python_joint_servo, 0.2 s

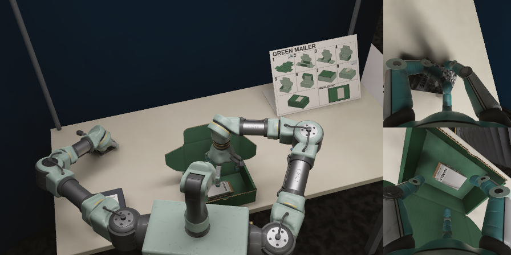R joints 103 19 -93 109 -112 106 123, 423 -28 129, 0 0 -100, -39 92 0, 97, tips 0 -56 146, 49 29 147, -49 29 147. L joints 88 63 -105 85 -143 57 50, 635 515 15, 59 25 -76, 70 29 65, 9, tips 0 0 147, 16 -9 109, -16 -10 108. Torso joints 251. Base. Camera -621 -119 1409, 70 13 -70, 14 -99 -4
right.servo_j([1.792, 0.332, -1.616, 1.904, -1.954, 1.849, 2.150])
right.gripper.move(0.097)
right.move_thumb(0.000, -0.056, 0.146)
right.move_index(0.049, 0.029, 0.147)
right.move_middle(-0.049, 0.029, 0.147)
left.servo_j([1.532, 1.092, -1.837, 1.485, -2.494, 0.993, 0.867])
left.gripper.move(0.009)
left.move_thumb(0.000, 0.000, 0.147)
left.move_index(0.016, -0.009, 0.109)
left.move_middle(-0.016, -0.010, 0.108)
torso.move(0.251)
base.move(0.000, 0.000, 0.000)

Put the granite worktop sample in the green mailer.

right.servo_j([1.790, 0.332, -1.618, 1.904, -1.955, 1.848, 2.151])
right.move_middle(-0.050, 0.029, 0.147)
left.servo_j([1.553, 1.130, -1.868, 1.618, -2.577, 1.053, 0.951])
left.move_index(0.017, -0.009, 0.109)
left.move_middle(-0.016, -0.009, 0.108)
torso.move(0.252)
